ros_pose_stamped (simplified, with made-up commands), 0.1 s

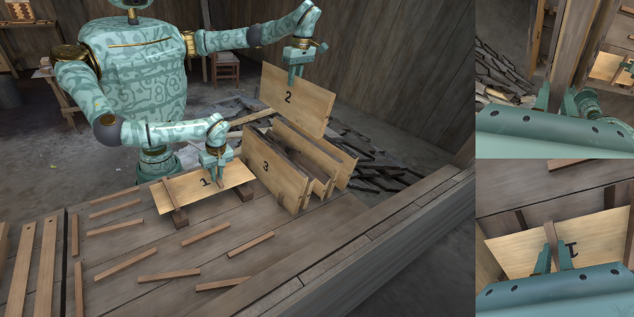R 519 -50 102, 0 0 -100, -35 -94 1, 15. L 579 305 381, 0 -1 -100, -34 -94 1, 20. Base. Camera 965 -480 671, -50 61 -61, 76 65 3
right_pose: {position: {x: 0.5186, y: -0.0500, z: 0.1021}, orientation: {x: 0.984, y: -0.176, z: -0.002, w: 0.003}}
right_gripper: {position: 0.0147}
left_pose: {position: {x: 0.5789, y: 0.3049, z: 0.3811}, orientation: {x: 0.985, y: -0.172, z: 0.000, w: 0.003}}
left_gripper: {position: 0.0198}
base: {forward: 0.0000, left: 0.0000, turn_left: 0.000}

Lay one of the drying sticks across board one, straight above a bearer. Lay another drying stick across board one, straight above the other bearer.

right_pose: {position: {x: 0.5392, y: 0.0059, z: 0.0933}, orientation: {x: 0.984, y: -0.176, z: 0.003, w: -0.001}}
right_gripper: {position: 0.0000}
left_pose: {position: {x: 0.5782, y: 0.3048, z: 0.3837}, orientation: {x: 0.985, y: -0.172, z: 0.000, w: 0.003}}
left_gripper: {position: 0.0001}
